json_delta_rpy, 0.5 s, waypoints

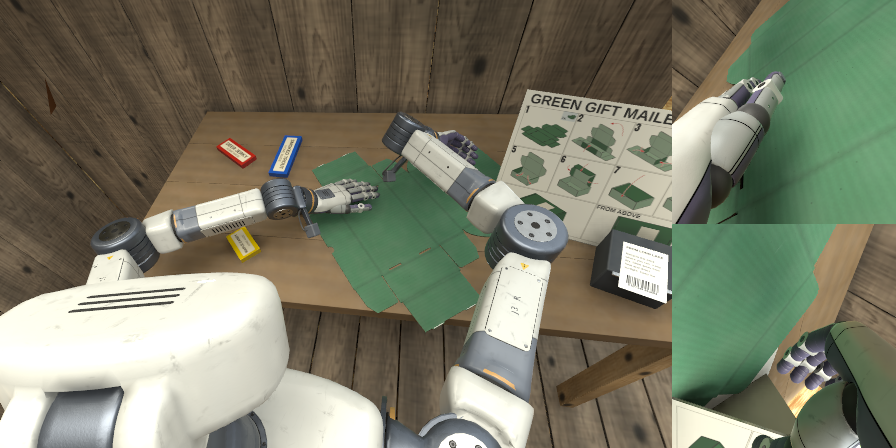R 691 -308 903, -20 -87 -45, 91 1 -42, 57, tips 15 11 124, 21 83 126, 4 83 125, -12 83 121, -28 85 109. L 595 -14 805, 15 -18 -97, -62 75 -24, 29, tips 55 -104 74, 27 -144 97, 4 -153 102, -18 -145 98, -40 -122 85. Base. Camera 44 -145 1533, 58 17 -80, 15 -98 -10

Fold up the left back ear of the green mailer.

{"right": {"position": {"x": 0.0, "y": -0.2, "z": -0.4}, "grip": 0.59, "thumb": {"thumb_x": 0.1, "thumb_y": 0.0, "thumb_z": 0.6}, "middle": {"middle_x": 0.0, "middle_y": 0.2, "middle_z": 0.0}, "ring": {"ring_x": 0.0, "ring_y": 0.2, "ring_z": 0.0}, "little": {"little_x": 0.4, "little_y": -0.6, "little_z": 0.0}}, "left": {"position": {"x": 75.4, "y": 64.4, "z": -12.0}, "rotation": {"roll": 0.0, "pitch": 0.1, "yaw": -3.2}, "grip": 0.30, "thumb": {"thumb_x": -0.2, "thumb_y": -0.7, "thumb_z": 0.4}, "index": {"index_x": -0.1, "index_y": 0.0, "index_z": -0.1}, "middle": {"middle_x": 0.0, "middle_y": -0.1, "middle_z": -0.2}, "ring": {"ring_x": 0.1, "ring_y": -0.2, "ring_z": 0.3}, "little": {"little_x": -0.5, "little_y": -0.5, "little_z": 0.1}}}
